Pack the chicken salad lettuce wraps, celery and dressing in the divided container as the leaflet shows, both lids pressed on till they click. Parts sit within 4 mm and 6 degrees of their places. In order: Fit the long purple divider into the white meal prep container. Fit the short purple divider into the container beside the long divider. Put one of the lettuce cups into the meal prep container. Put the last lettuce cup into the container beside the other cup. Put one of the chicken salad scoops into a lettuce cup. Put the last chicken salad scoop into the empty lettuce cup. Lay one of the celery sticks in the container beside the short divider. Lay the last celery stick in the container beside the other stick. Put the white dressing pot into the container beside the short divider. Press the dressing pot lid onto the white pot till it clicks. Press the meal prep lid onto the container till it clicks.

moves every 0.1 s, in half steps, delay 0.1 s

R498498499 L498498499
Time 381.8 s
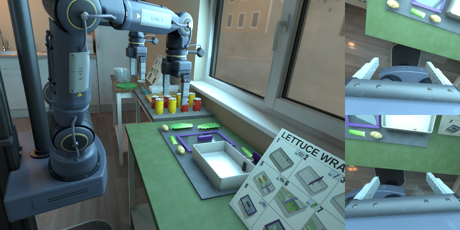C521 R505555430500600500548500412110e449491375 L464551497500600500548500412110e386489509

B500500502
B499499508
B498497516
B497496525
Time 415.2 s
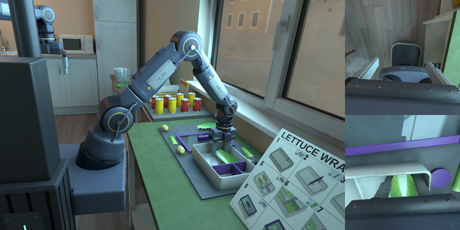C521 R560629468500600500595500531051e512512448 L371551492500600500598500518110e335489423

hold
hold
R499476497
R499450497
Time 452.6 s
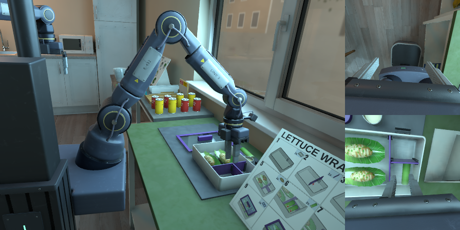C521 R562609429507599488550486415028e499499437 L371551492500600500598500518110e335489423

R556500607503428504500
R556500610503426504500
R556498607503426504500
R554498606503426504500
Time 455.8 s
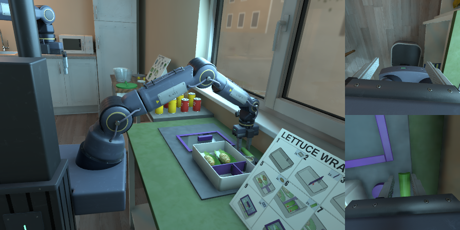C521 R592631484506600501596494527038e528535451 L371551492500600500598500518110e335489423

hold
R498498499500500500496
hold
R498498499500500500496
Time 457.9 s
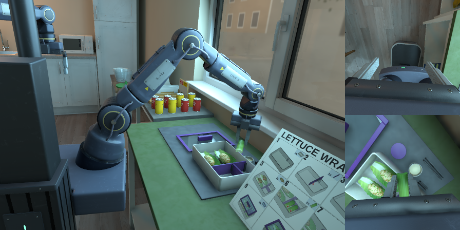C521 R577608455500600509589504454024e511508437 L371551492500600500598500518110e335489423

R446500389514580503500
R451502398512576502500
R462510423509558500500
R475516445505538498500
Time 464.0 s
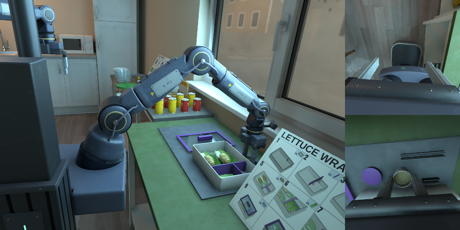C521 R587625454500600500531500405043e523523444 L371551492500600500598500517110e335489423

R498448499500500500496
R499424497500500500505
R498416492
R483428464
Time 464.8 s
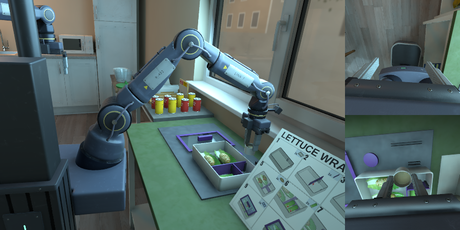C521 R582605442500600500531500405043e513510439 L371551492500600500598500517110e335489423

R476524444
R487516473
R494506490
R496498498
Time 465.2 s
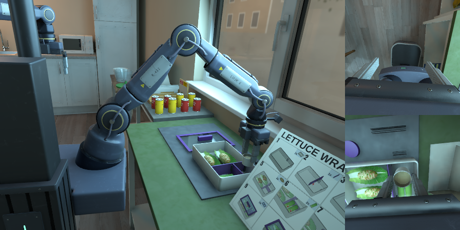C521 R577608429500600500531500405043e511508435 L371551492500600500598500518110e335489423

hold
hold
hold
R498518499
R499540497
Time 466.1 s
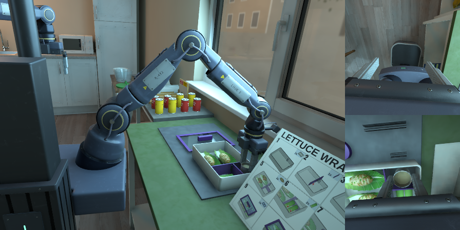C521 R577619429500600500531500405043e515512435 L372551492500600500598500517110e335489423

R498518499
R498508499500500500510
R498502499500500500505
hold
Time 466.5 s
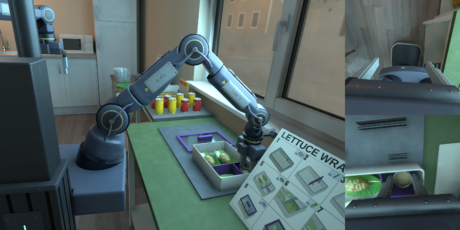C521 R577624429500600500531500405043e517514435 L371551492500600500598500518110e335489423

hold
hold
hold
hold
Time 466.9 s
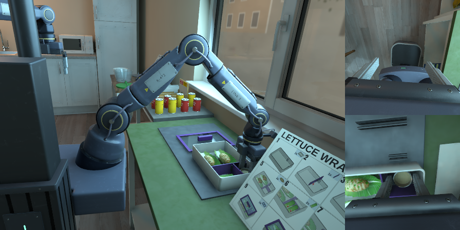C521 R577624429500600500531500405048e518514435 L371551492500600500598500518110e335489423

hold
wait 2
R498484499
R498468499
R498450499
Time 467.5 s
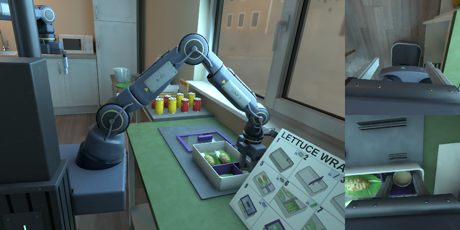C521 R577622429500600500531500405048e517514435 L371551492500600500598500517110e335489423

R499442506
R502444542
R507456583500500500516
R512474616
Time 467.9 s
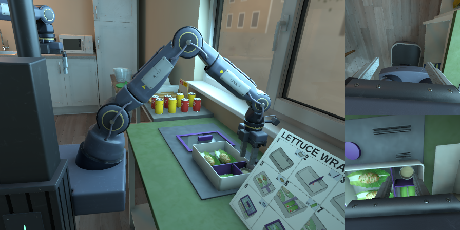C521 R577611435500600500531500405048e512509436 L371550492500600500598500518110e335489423

R514490630
R512502629
R510508619
R508520591
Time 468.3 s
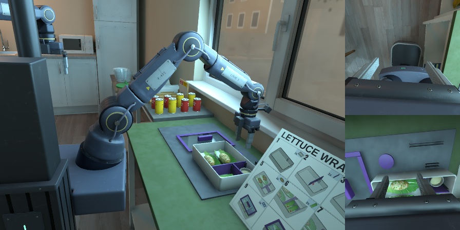C521 R580610462500600500531500405064e514512444 L371551492500600500598500517110e335489423

R505530557
R503522524
R500506504
hold
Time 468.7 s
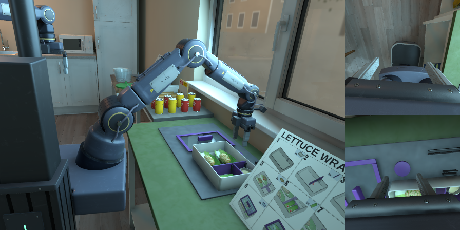C521 R582615473500600500531500405064e517518451 L371551492500600500598500517110e335489423

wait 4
R497498496
hold
R499498497
hold
hold
R499520497
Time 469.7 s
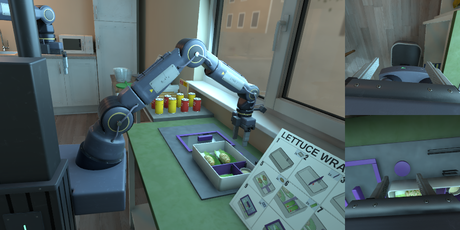C521 R582615473500600500531500405064e517517450 L371551492500600500598500518110e335489423

R499542497
R501558498
R501554498
R498546499
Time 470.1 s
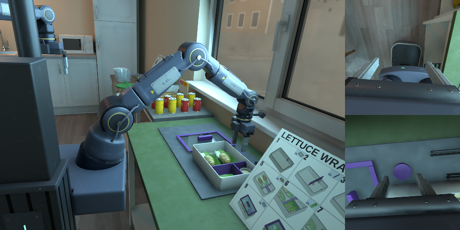C521 R582622473500600500531500405064e519521452 L371551492500600500598500518110e335489423

R496532498e513516498
R496518498
R499510497
hold
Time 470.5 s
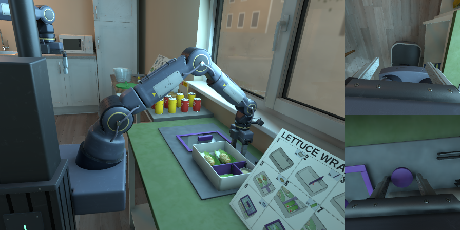C521 R582630473500600500531500405064e522525452 L371551492500600500598500517110e335489423

hold
R498498499500500500460
R498498499500500500460
R499498497500500500460
hold
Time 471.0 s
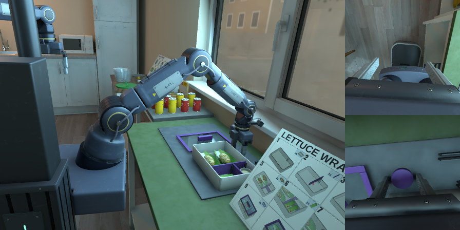C521 R582631473500600500531500405056e522525452 L371551492500600500598500518110e335489423

R499498497500500500460
R498498499501500498490
R498498499501500498490
R498498499500500500490
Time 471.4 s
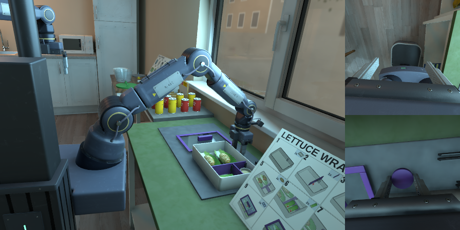C521 R582631473500600500531500405050e522525452 L371551492500600500598500518110e335489423

hold
hold
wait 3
R498474499
R498448499
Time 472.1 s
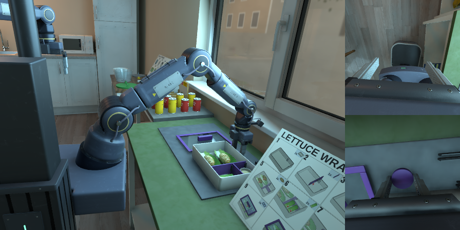C521 R582631473500600500531500405050e522525452 L371551492500600500598500518110e335489423

R499424497
R499416490
R493426458
R488446416
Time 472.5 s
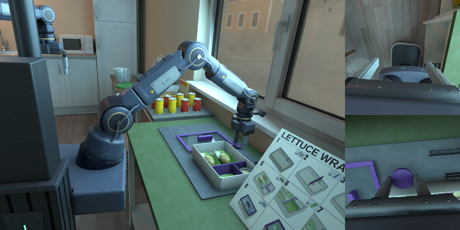C521 R582617472501600500531500405050e518518450 L371551492500600500598500518110e335489423

R487470386
R486488370
R485500369
R484504373
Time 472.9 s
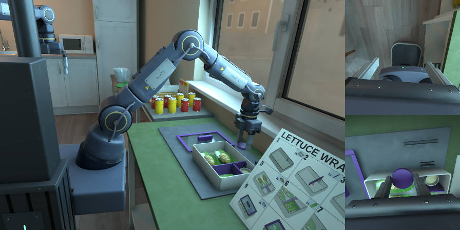C521 R579610451500600500531500405050e513510441 L371551492500600500598500517110e335489423

R487514402
R492522434
R495516468
hold
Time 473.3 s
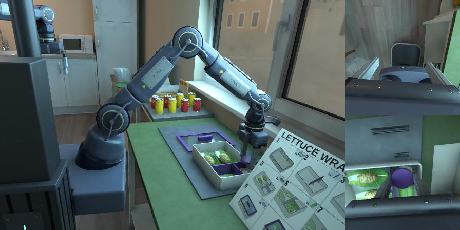C521 R577613430500600500531500405050e513509435 L371550492500600500598500518110e335489423

R498498499
hold
hold
hold
hold
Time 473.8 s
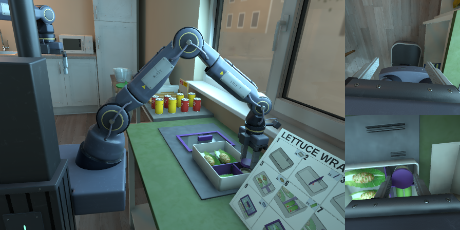C521 R577614429500600500531500405050e513510435 L371551492500600500598500517110e335489423

R499498502
hold
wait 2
R499514497
R498528499
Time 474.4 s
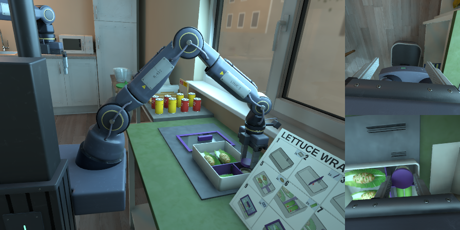C521 R577614429500600500531500405050e513510435 L371551492500600500598500517110e335489423

R498534499
R498528499
R496522498
R498514499
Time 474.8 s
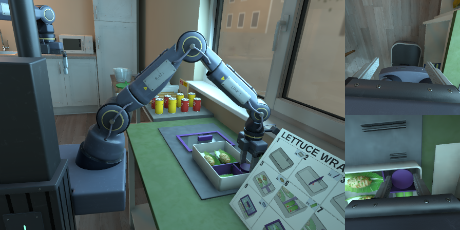C521 R577620429500600500531500405050e516513435 L371551492500600500598500517110e335489423

R498510499
R498510499
R498512499
R498514499
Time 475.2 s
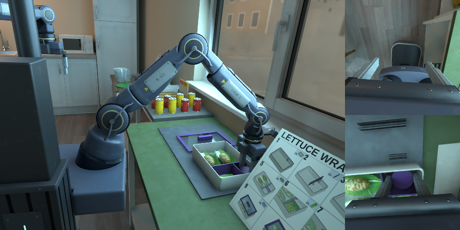C521 R577623429500600500531500405050e517514435 L371551492500600500598500518110e335489423

R498514499
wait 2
R498506499
R498502499500500500510
R498500499500500500504
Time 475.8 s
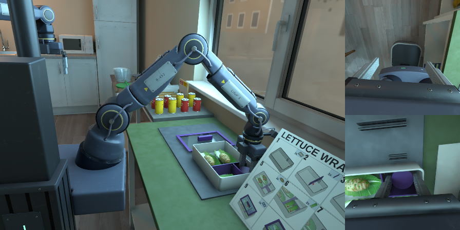C521 R577623429500600500531500405050e517514435 L371551492500600500598500518110e335489423

hold
hold
hold
hold
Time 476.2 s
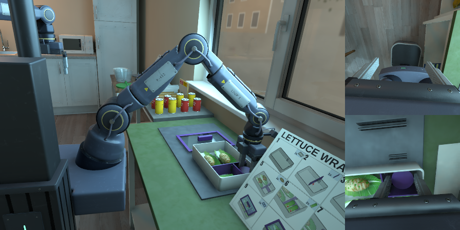C521 R577623429500600500531500405054e517514435 L371551492500600500598500517110e335489423

hold
hold
R498460499
R495426504
R484424534
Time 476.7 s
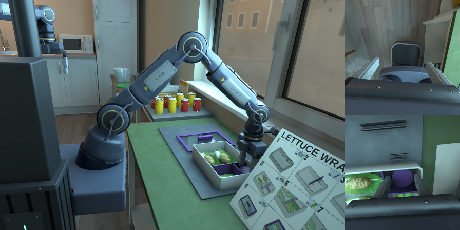C521 R577618429501600500530500405054e516513435 L372550492500600500598500517110e335489423

R471450571502500501481e464470512
R463474598e468476517
R459490610500498500500e476484523
R455498617e481488526
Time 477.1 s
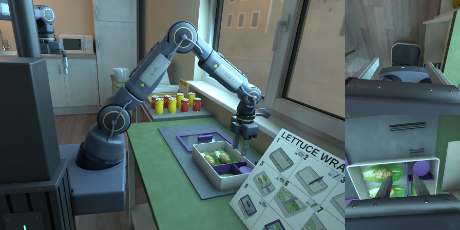C521 R571609445500600500531500405040e508505438 L371550492500600500598500518110e335489423

R453498616
R454498614
R454498614500498500500
R456498615
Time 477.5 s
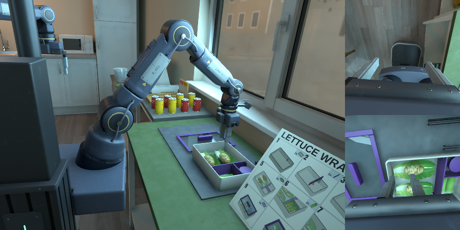C521 R561609470500600500531500405035e504503444 L371551492500600500598500517110e335489423

R455498617
R455502612
R459506605
R470518577502498501500
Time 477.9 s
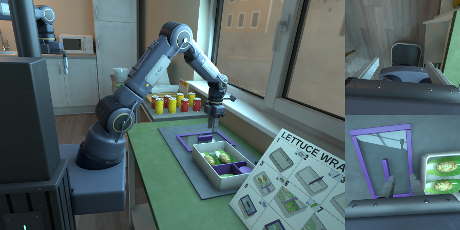C521 R552610495500600500532499405035e504506452 L371551492500600500598500517110e335489423

R479524548
R489518521
hold
R499498497
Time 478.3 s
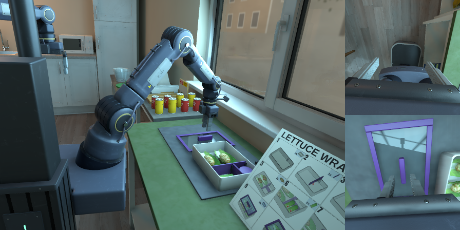C521 R549614505500600500533500406035e505509458 L371551492500600500598500517110e335489423

hold
hold
hold
R499518497
R497540496
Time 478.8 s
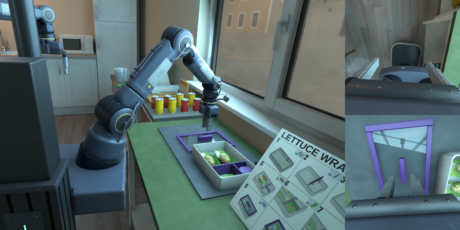C521 R549614505500600500533500406035e505509458 L371551492500600500598500518110e335489423

R497552496e519524510
R496550498
R497540496
R498526499
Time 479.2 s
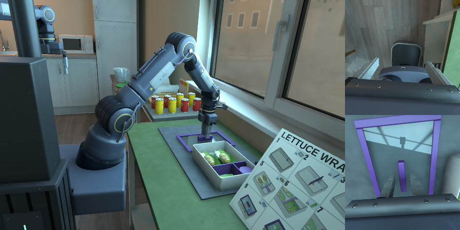C521 R549625505500600500533500406035e509514461 L371551492500600500598500518110e335489423

R499516497
R501510498
hold
hold
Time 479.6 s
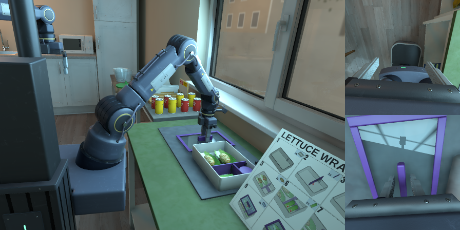C521 R549629505500600500533500406035e510516462 L371551492500600500598500517110e335489423

R498496499500500500465
hold
hold
hold
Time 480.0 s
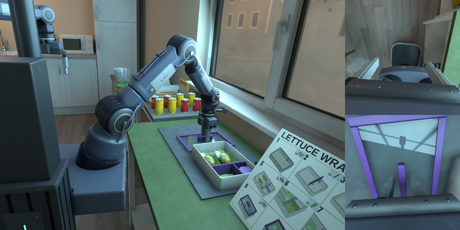C521 R549628505500600500533500406035e510516462 L371551492500600500598500518110e335489423

hold
hold
hold
hold
R497476496
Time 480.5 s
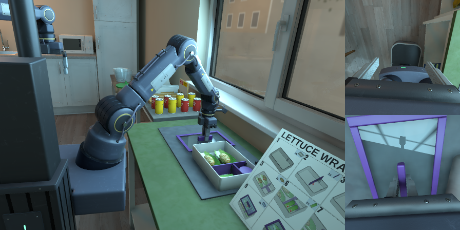C521 R549628505500600500533500406016e510516462 L371551492500600500598500517110e335489423

R497450496
R498424499
R499412493500496500500
R505420466500476500500
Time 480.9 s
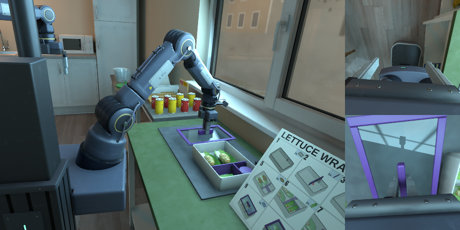C521 R549617504500600500533500406016e507512460 L371551492500600500598500518110e335489423

R509440432500452500500
R514468407500434500500
R517486393500422500500
R515496388500416500500
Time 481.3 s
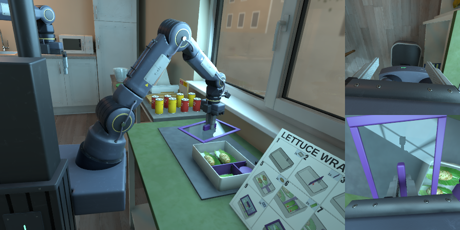C521 R551607490500600500566500425016e502504449 L371551492500600500598500517110e335489423

R516498386498416499500
R514498389498418499500
R515498388500418500500
R516498390500420500500
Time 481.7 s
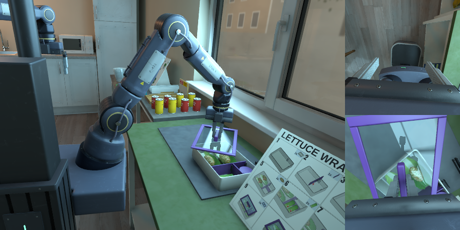C521 R555607466500600500597500477016e499500440 L371551492500600500598500518110e335489423

R516502395498424499500
R509510421498442499500
R504516446500460500500
R503510474500480500500
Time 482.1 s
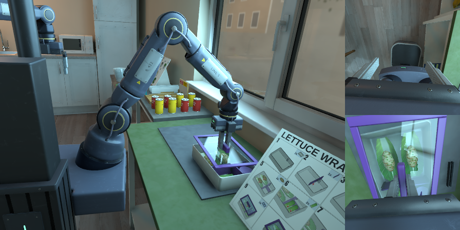C521 R557609447500600500597500525016e499499436 L371551492500600500598500518110e335489423

R501502489
hold
hold
R498508499
